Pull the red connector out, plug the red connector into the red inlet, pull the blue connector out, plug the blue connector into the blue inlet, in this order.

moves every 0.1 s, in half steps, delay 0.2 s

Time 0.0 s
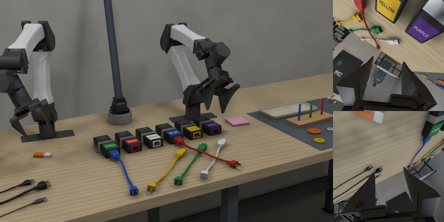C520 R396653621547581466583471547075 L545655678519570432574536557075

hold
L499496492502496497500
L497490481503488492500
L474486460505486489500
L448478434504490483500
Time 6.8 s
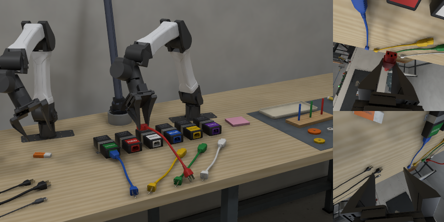C520 R396653621547581466583471547075 L480657632531576443587501549027

L499610512524494512500
L501578506514494508500
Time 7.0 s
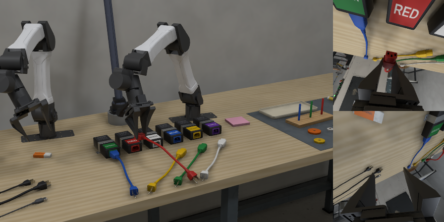C520 R396653621547581466583471547075 L480666634529581450587500550027

L497546500
L495526494501496506500
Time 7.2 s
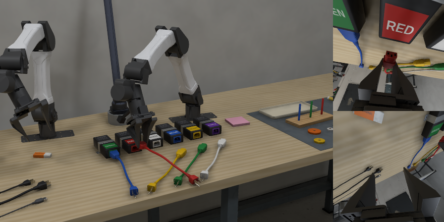C520 R396653621547581466583471547075 L481673635529584455586497551027

hold
hold
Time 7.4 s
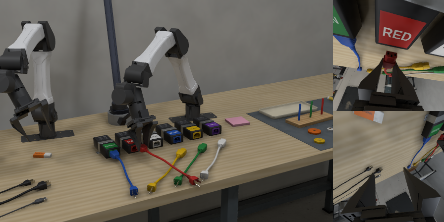C520 R396653621547581466583471547075 L480673635529585455586498551027

L492526511509498504500
L487532525518500505500
L483538535521500508500
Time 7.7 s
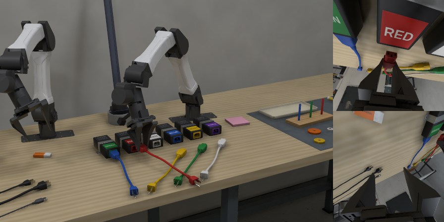C520 R396653621547581466583471547075 L480673635529585455586498551027

L481542538523500509500
L485538536523500509500
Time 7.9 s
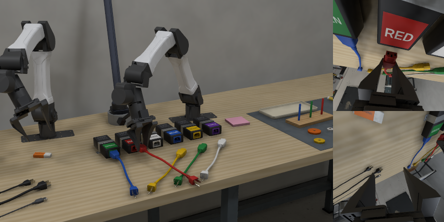C520 R396653621547581466583471547075 L479674636527586456586498551027

L486536534521500508500
L490536532520500507500
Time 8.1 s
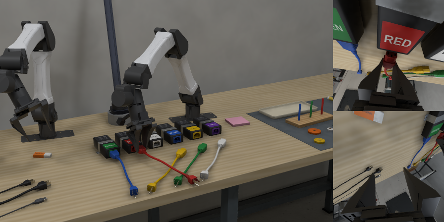C520 R396653621547581466583471547075 L478676637525588459587498550027

L490534532519500504500
L491536540523500502500
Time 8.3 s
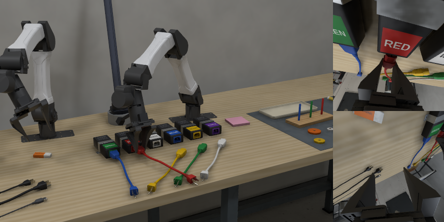C520 R396653621547581466583471547075 L477677638523589461587499550027

L490540549526502501500
L486540541522502503500
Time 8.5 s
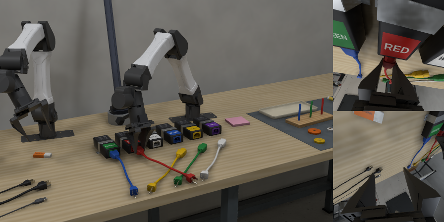C520 R396653621547581466583471547075 L477677639522590463587499549027

L479542534518504505500
L479542534518504505500
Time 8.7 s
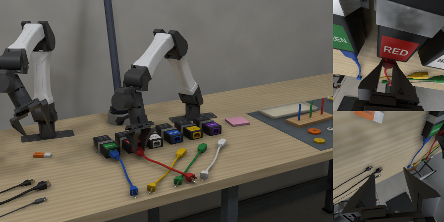C520 R396653621547581466583471547075 L476679640522591465587498549027

L477540540521504505500
L474516555521508508500
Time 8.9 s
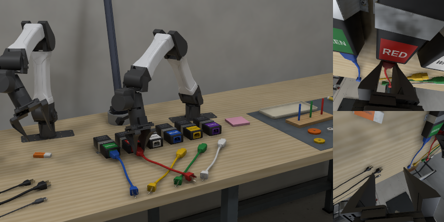C520 R396653621547581466583471547075 L476679641521592466587498549027

L470492567525510510500
L471486570
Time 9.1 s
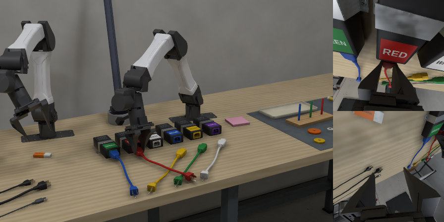C520 R396653621547581466583471547075 L476679641521592466587498549027

L469486569
L470486567522510510500
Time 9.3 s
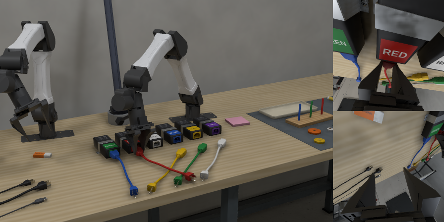C520 R396653621547581466583471547075 L476679641521592466587498549027

L470486564
hold
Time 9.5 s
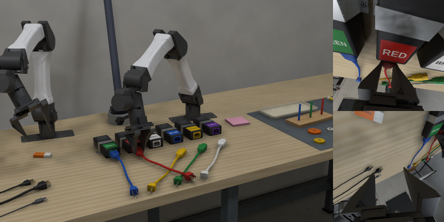C520 R396653621547581466583471547075 L476679642521592467588498548027

L467488579526512511500
L450498658552516512500
L435506750583522514500
L425498833615524517500
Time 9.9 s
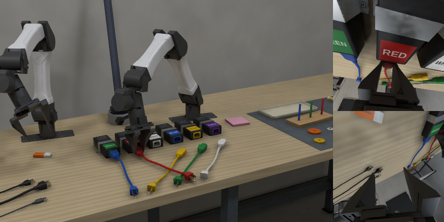C520 R396653621547581466583471547075 L476679642521592467588498548027

L422488894642526517500
L426486902651526518500
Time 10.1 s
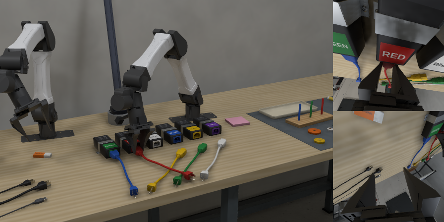C520 R396653621547581466583471547075 L475678644522591465588498548027

L428488882647526520500
L440498788611522516500
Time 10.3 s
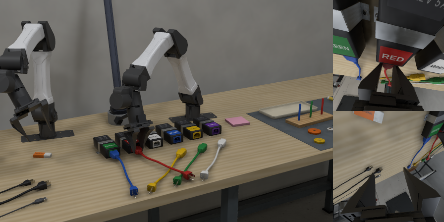C520 R396653621547581466583471547075 L474678646522591465588497548027

L500500500500500500500
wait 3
R500500500
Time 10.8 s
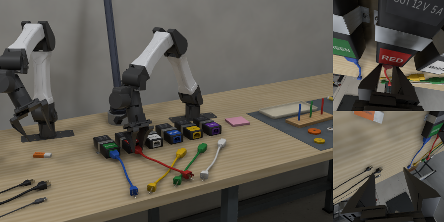C520 R396653621547581466583471547075 L475678643523590462587499550027

L500500514506502499500
L513486482492498497500
R500500500 L524472448476492496500
L516476463484496499500
L500488493496502499500
L496490502499504502500
hold
hold
L499490502499504502525
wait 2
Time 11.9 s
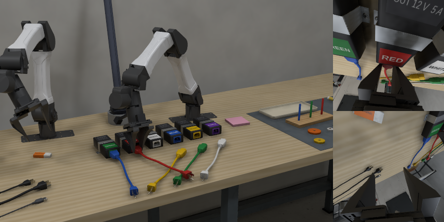C520 R396653621547581466583471547075 L475678643523590462587499550038

hold
L499488502
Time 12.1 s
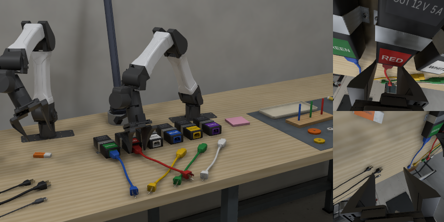C520 R396653621547581466583471547075 L475678643523590462587499550052

L504466505500502500500
L509436511500500497500
L509408519
L503380517497498498500
L486382495489496495500
